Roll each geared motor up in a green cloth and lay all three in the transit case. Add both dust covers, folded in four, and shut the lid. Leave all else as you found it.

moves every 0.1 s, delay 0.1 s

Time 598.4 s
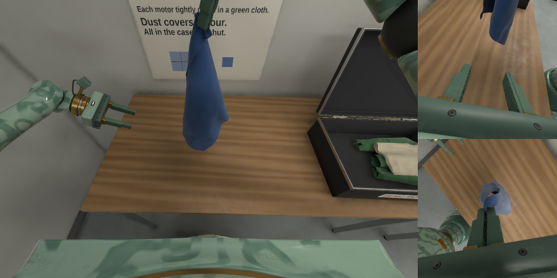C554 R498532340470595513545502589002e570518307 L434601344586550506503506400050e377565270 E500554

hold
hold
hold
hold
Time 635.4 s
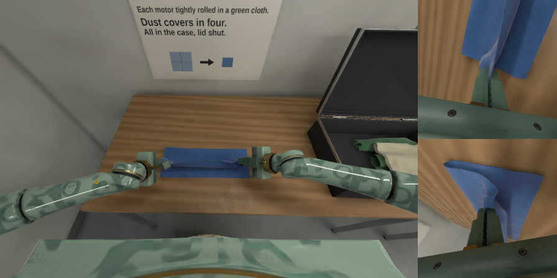C554 R531646325444571543500552415002e618578265 L450645325510578562500562421002e383584257 E500554

L500500500
R500500500
hold
hold
L500500500
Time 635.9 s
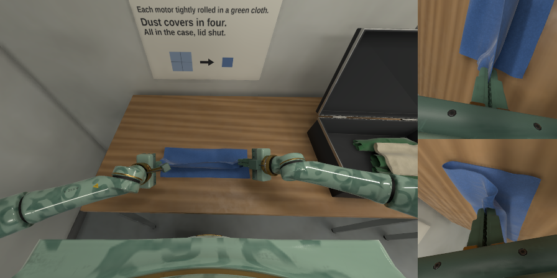C554 R531646324444570544500553415002e618579264 L450645324510578562500562422002e383584256 E500554

R500500500 L499500501501500500500
hold
R500500500
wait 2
R500492509496500501500 L500491509495500500500
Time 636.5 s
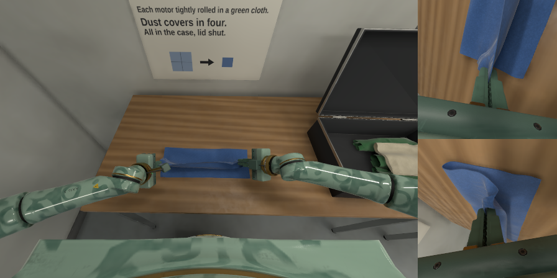C554 R531647324444570544500553415002e618579264 L450645324510577563500563422002e382584256 E500554

R500484518492499502500 L501481518490500500500
R500481522491499502500 L501477523487500500500
R500481522491499502500 L500477523487500500500
R500481522490499502500 L500477523487500500500
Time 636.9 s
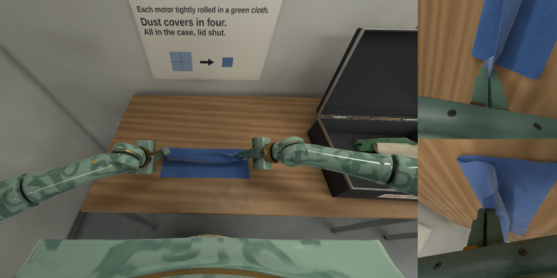C554 R531641331442573536499544410002e617572272 L450638332510585551500551414002e383581263 E500554

R501482523489499502500 L501477524486500500500
R501482525488499502500 L500477525485500500500
R500482524488499502500 L500479524485500500500
R499485520490500502500 L500483520487500500500
